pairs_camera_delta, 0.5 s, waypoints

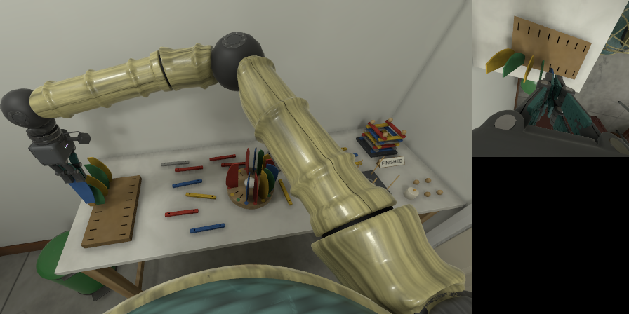R -483 58 644, -7 73 68, 16 68 -71, 2. Base. Camera 728, 0 -69 -73

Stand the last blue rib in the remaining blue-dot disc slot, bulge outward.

position x=+17 y=-77 z=-68 rotation rx=+0.1 ry=+5.3 rz=+5.9 grip=-2
